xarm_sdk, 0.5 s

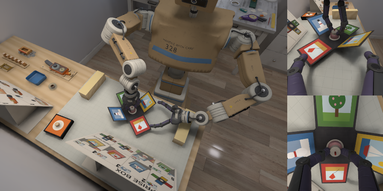R 466 -171 69, 0 0 -100, -71 71 0, 22, tips 0 -19 146, 0 19 147. L 464 -32 80, 1 -91 -42, -100 -1 1, 126, tips 0 76 145, 0 -73 146. Base. Camera 835 12 831, -52 -16 -84, -33 94 2
right.set_servo_cartesian([465.9, -171.2, 68.7, 179.8, -0.2, -134.9])
right.set_gripper_position(145)
right.move_thumb(0.0, -18.7, 145.5)
right.move_index(0.0, 19.4, 146.7)
left.set_servo_cartesian([464.1, -32.4, 80.0, 179.2, -65.1, -88.7])
left.set_gripper_position(850)
left.move_thumb(0.0, 76.1, 145.0)
left.move_index(0.0, -72.8, 146.0)
base.move(0.0, 0.0, 0.0)

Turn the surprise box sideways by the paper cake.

right.set_servo_cartesian([464.5, -174.2, 71.6, 179.8, -0.2, -176.9])
right.set_gripper_position(45)
right.move_thumb(0.0, -12.9, 143.8)
right.move_index(0.0, 10.1, 143.7)
left.set_servo_cartesian([464.1, -32.5, 80.0, 179.3, -65.0, -88.8])
left.set_gripper_position(786)
left.move_thumb(0.0, 69.5, 146.9)
left.move_index(0.0, -64.0, 147.6)
base.move(0.0, 0.1, 0.0)
